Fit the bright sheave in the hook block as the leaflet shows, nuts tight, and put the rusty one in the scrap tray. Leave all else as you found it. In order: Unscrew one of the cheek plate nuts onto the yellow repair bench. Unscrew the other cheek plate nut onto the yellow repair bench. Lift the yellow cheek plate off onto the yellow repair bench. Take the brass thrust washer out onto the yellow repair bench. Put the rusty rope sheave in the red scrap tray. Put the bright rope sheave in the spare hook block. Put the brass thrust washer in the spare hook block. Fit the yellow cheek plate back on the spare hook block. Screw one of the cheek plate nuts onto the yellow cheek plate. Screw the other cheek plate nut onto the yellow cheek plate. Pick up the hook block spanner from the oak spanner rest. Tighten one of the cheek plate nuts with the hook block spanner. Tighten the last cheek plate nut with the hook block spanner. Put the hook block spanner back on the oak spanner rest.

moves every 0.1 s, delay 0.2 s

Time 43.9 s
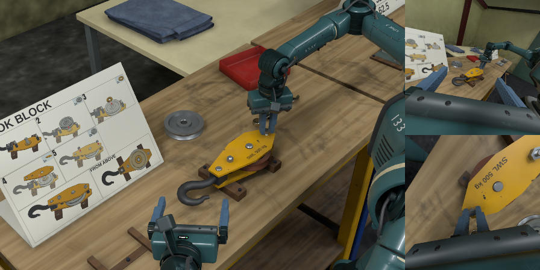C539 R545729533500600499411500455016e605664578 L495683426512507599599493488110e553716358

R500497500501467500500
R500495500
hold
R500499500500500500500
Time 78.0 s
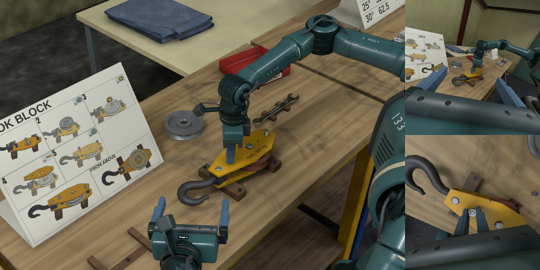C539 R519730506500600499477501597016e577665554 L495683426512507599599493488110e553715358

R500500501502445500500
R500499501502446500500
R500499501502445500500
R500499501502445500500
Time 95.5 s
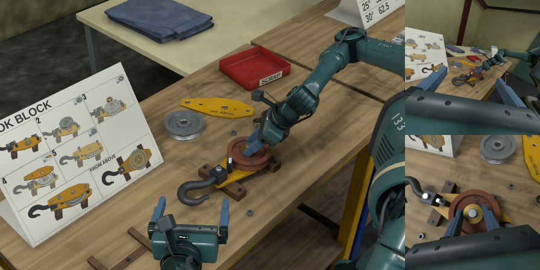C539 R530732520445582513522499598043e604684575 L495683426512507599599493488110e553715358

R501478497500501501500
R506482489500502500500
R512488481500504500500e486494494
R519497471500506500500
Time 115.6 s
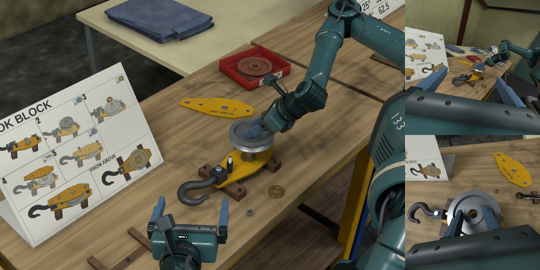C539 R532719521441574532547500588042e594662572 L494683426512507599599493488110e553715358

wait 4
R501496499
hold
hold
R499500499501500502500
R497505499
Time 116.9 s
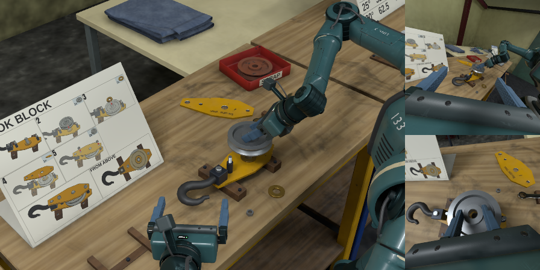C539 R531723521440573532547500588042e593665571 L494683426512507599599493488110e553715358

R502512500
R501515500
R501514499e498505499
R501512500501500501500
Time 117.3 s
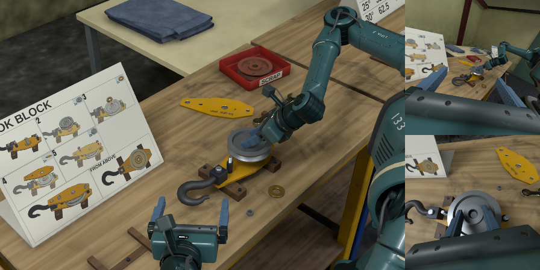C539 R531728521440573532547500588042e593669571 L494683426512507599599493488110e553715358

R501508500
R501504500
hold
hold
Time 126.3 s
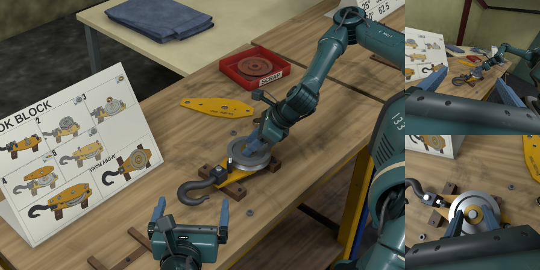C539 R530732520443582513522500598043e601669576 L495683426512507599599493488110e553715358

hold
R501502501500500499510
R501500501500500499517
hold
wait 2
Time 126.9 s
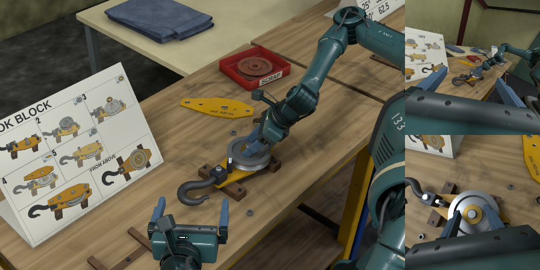C539 R530733521444582513522500598060e601669576 L495683426512507599599493488110e553715359

hold
R500496500
R500491500
R499483500e500489501
R498479503500501500540e503485502
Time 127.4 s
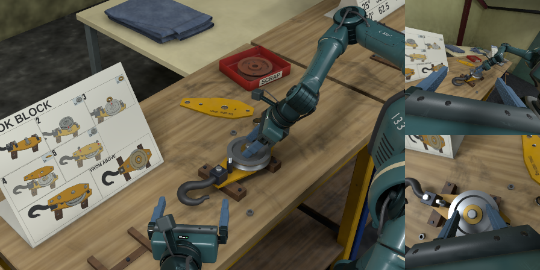C539 R530731521444582513522500598060e601668576 L495683426512507599599493488110e553715358

R496483513500501501540
R494490525500500501540
R492499538500500501538
R490507547501500502500
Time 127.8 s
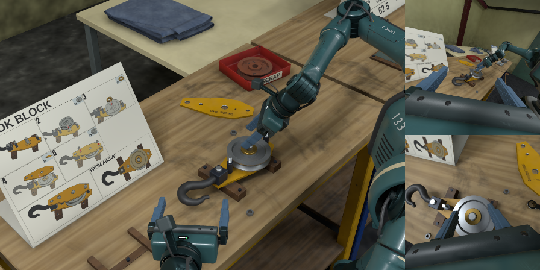C539 R529724525444582513523500597076e605664578 L495683426512507599599493488110e553715358

R489511551501500502500e525503510
R488510551500500502500
R488509552501500502500
R489511552501500502500
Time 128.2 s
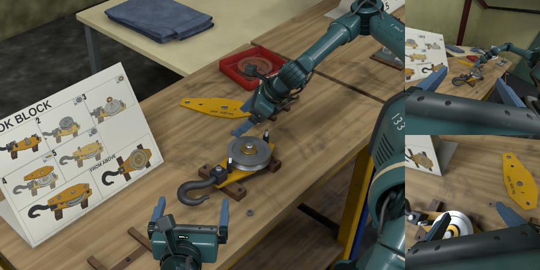C539 R523727548441580513522500597110e616665583 L495683426512507599599493488110e553715358

R489510552501500502500
R489509550501500502500
R489509549501500502500e502500501
R490508546501500502500
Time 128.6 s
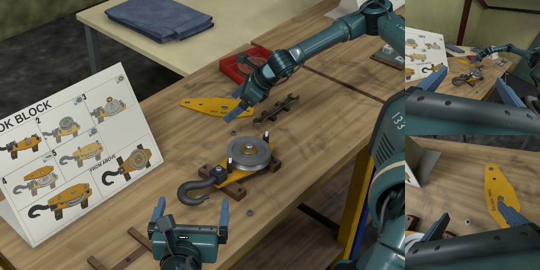C539 R518731568440578514522499598110e621668584 L495683426512507599599493488110e553715359

R492505533
R496503519500501501500
R498501509
R499500504
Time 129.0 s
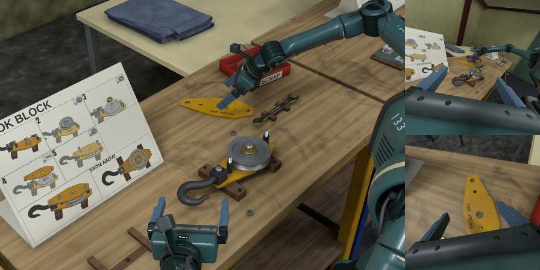C539 R514735585438577514522500597110e620668584 L495683426512507599599493488110e553715358

hold
hold
hold
R499504500
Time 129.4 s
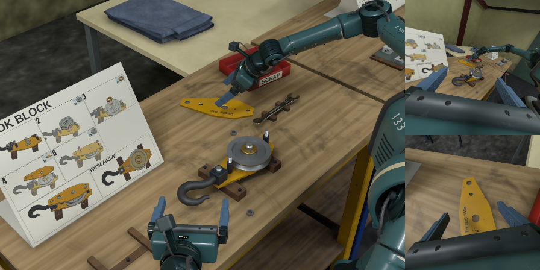C539 R514735586438577515523500597110e620668584 L495683426512507599599493488110e553715358

R498509501
R496515502500499501500
R494519502
R494520502501500500500
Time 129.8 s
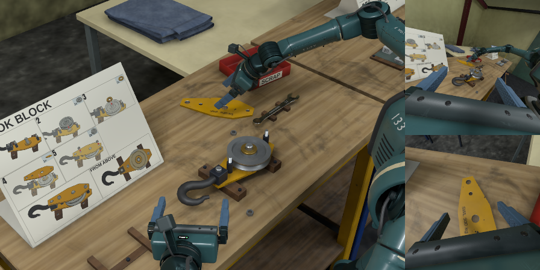C539 R513739587437577514522500598110e618670583 L495683426512507599599493488110e553715358

R495518501
R497512500
R499507501
hold
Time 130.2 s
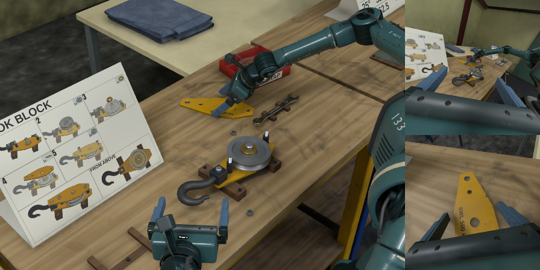C539 R511747587437576515522499597110e615674582 L495683426512507599599493488110e553715358

R500501500
R500500500500500500460
R500500500500500500460
R500500500500500500460
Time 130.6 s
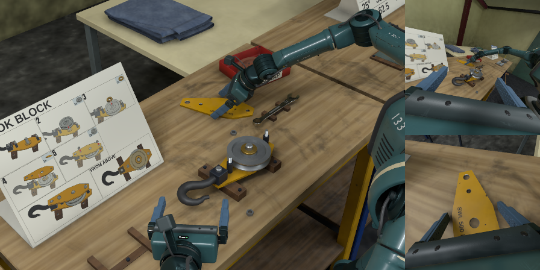C539 R511747587437576515522499597102e615674582 L495683426512507599599493488110e553715358

R500500500500500500460
R500500500500500500490
R500500500500500500490
R500500500500500500490
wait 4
R500496500
R500490500
R500480500e503488502
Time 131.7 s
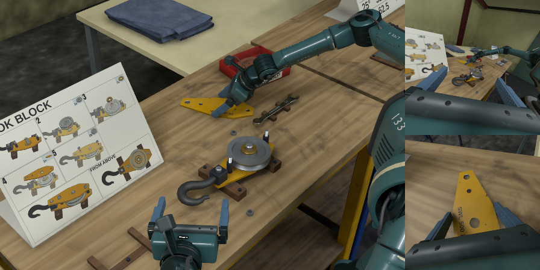C539 R511747587437576515522499597096e615674582 L495683426512507599599493488110e553715358

R499470497500499501500
R502469488500496501500
R505474479500492501500
R506480468500487501500
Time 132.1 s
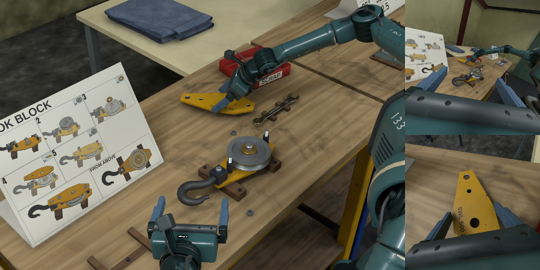C539 R511738585437577513519499598096e617669583 L494683426512507599599493488110e553715358

R508484459500483500500
R509486454500482500500
R509486454500482501500
R509487452500481501500e503493501 Le500501500
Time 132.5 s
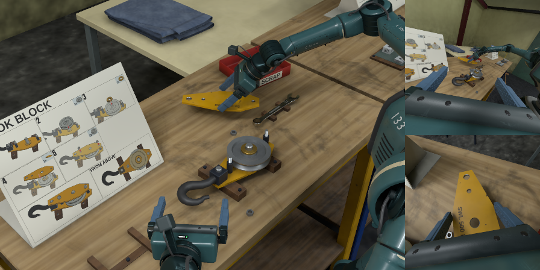C539 R515731569436577498496499600096e622667584 L495683426513507599599493488110e553715358

R510487452500481500500e501493500
R511487452500481500500e498495499
R511487453500481501500e497497499
R511486453500481501500e496497499
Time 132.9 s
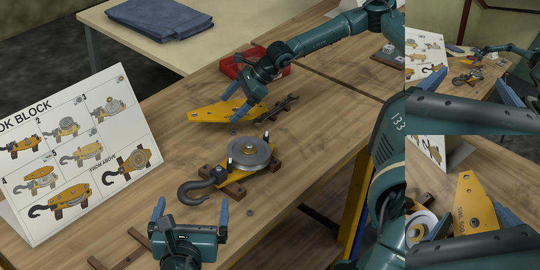C539 R519727551439577482471499596096e622664584 L494683426512507599599493488110e553716359

R511487453500481500500e493495498
R511491453500481500500
R510495455500482500500
R509500465499485500500
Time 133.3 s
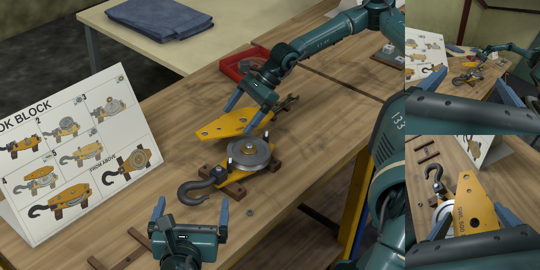C539 R525722527448577463441499581096e619663583 L495683426512507599599493488110e553716358

R507505476499489500500
R504505487500494501500
R502501494
R501499498500499500500
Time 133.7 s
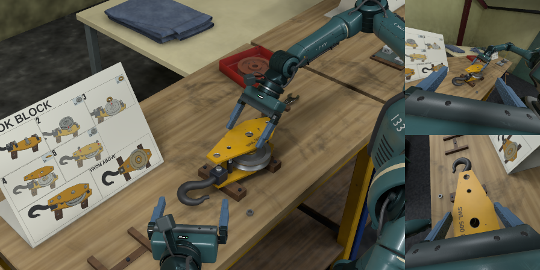C539 R528723516455577454428499569096e614665582 L495683426512507599599493488110e552716358

hold
hold
hold
hold
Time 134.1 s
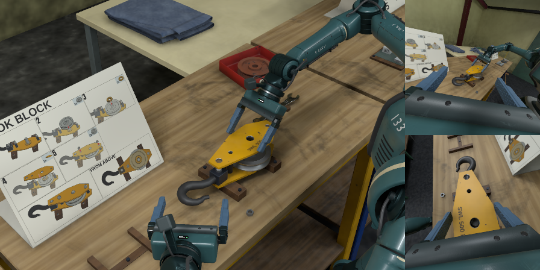C539 R528724515456577454427499568096e614665582 L495683426512507599599493488110e553716358

R500501500
R500504499499501501500
R500505499
R501504500
hold
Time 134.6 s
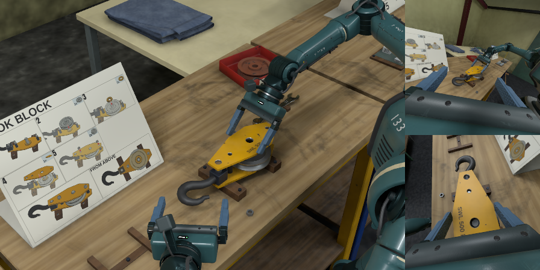C539 R528726515455576454428499569096e614666582 L495683426512507599599493488110e553716358

hold
hold
hold
hold
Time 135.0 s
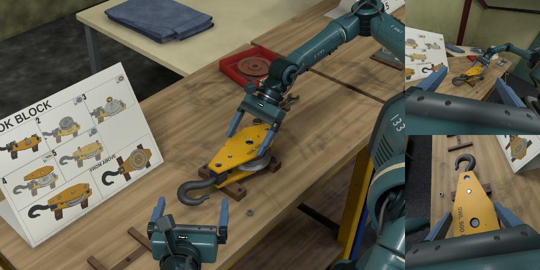C539 R528727515455576453427499569096e614666582 L495683426512507599599493488110e553716358

hold
R500495500
R500491500
R501484500
R500480500
R500489500498500501500
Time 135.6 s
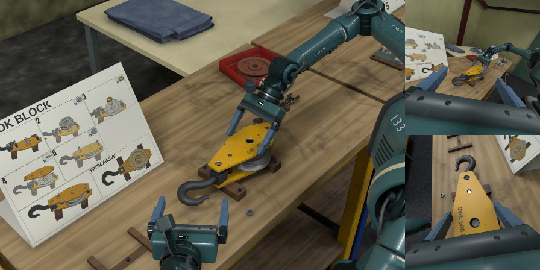C539 R528724515455576454428499569096e614665582 L495683426512507599599493488110e553716358

R501501500497500502500
R501504501
R501501501
R500498500500500501500
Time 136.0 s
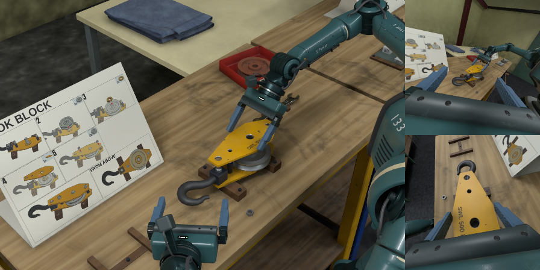C539 R528723515454574452428500569096e615666582 L495683426512507599599493488110e553716358

hold
hold
R501498500
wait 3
R501500500500499500500
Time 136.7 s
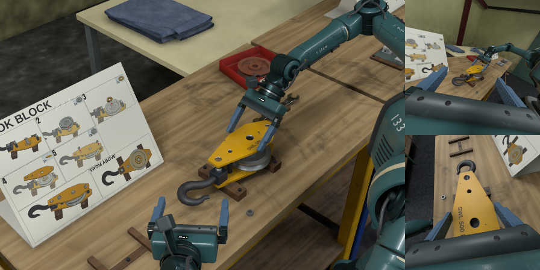C539 R528723515453574452428499569096e615666583 L495683426512507599599493488110e553716358

R501503500
R501504500e498500499
R501505500e498499499
R501505500
R500504500
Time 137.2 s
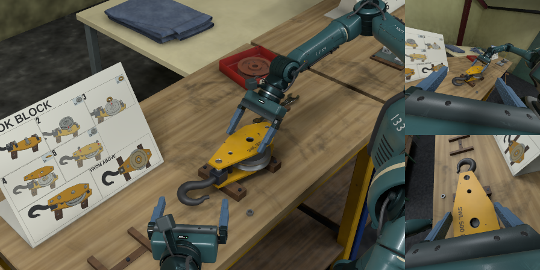C539 R528725515454574452427499568096e615666582 L495683426512507599599493488110e553715359

hold
hold
R501497500
hold
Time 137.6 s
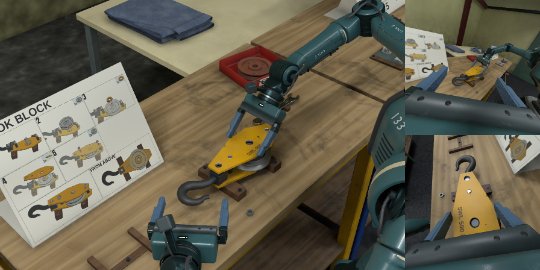C539 R528727515454574451427499568096e614667582 L495683426512507599599493488110e553715359

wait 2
R501500500
R501502500
R501506501
R501507500
R501507501
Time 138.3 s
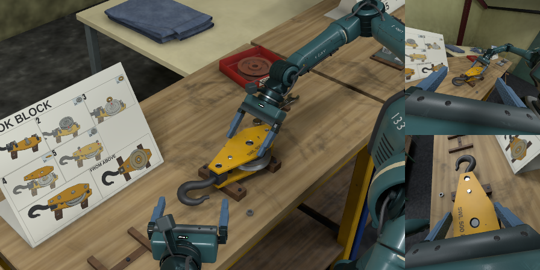C539 R528728515454574451427499568096e614668582 L495683426512507599599493488110e553715359

R501504501
R501501501500500500500
hold
hold
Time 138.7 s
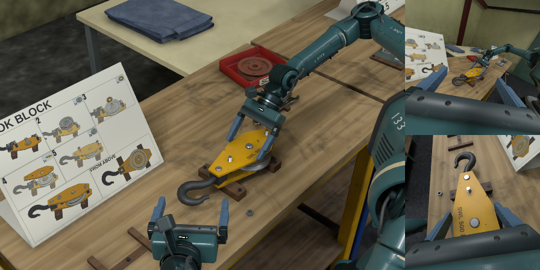C539 R528730515454574451427499568096e614669582 L495683426512507599599493488110e553715359

R501501500500500500510
R501500500500500500515
hold
R500499500
hold
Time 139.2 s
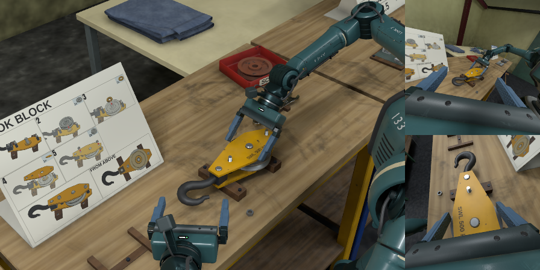C539 R528731515454574451427499568110e614669582 L495683426512507599599493488110e553715359

R500499500
R500496500
R500491500
R500482499
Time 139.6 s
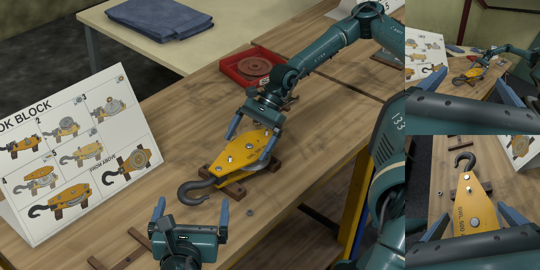C539 R528729515454574451427499568110e614668582 L495683426512507599599493488110e553715359

R500476499
R500478495504497500500
R500485489509492501460
R501498478516483501460e474485489
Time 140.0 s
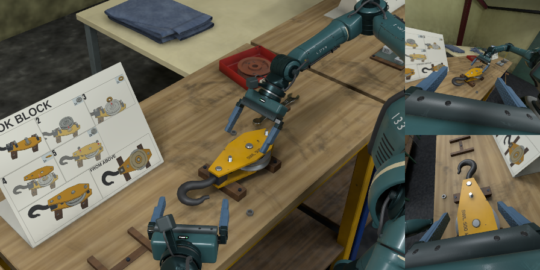C539 R528721514455575452426497567110e615665582 L495683426512507599599493488110e553715359

R502511468524475501460e460483481
R501520462528468501460e448485470
R502524459529464499460e443486460
R503525458527461497460
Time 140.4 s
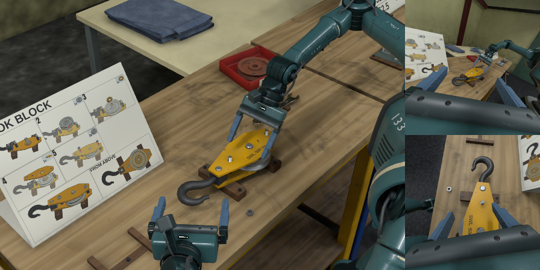C539 R529725502468588465408479532077e598658574 L495683426512507599599493488110e553716358

R503524459525460494464
R503523460522461492500
R503521463519463491500
R502515473513473493500
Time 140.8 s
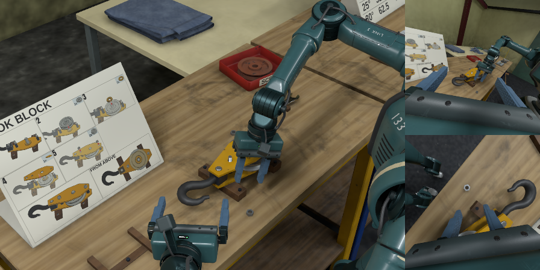C539 R531735483490599488407486466040e575657551 L495683426512507599599493488110e553715359

R501509483507484496500
R501505492503492498500
R500502497501496499500
R500500499
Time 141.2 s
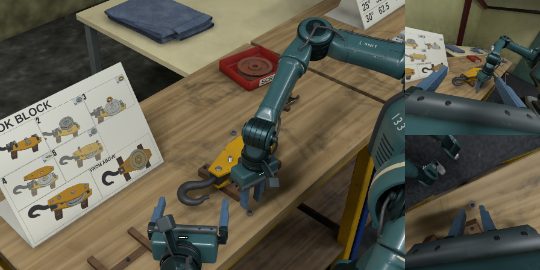C539 R531740475499600500421499439032e567659537 L495683426512507599599493488110e553715359

hold
hold
hold
R500506500
R500513500
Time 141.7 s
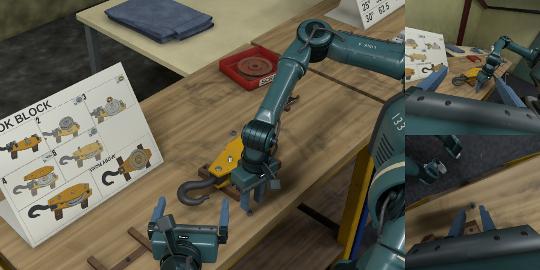C539 R532740475500600500421500438032e567659537 L495683426512507599599493488110e553715359

R500516500500500499500
R500516501
R500512500
R500507500
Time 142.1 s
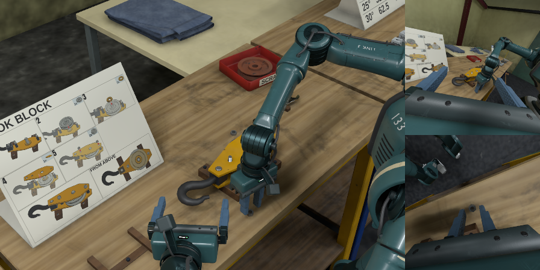C539 R531746475500600500421500438032e567663536 L495683426512507599599493488110e553715359

R500503500
hold
R500500500500500500468
hold
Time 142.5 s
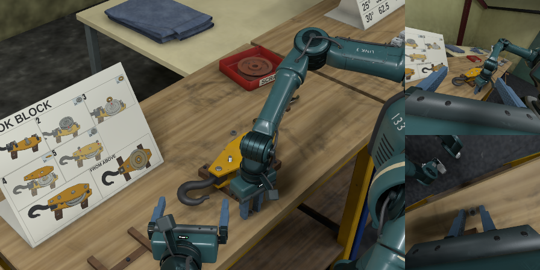C539 R531748475500600500421500438032e567664536 L495683426512507599599493488110e553715359

hold
hold
hold
hold
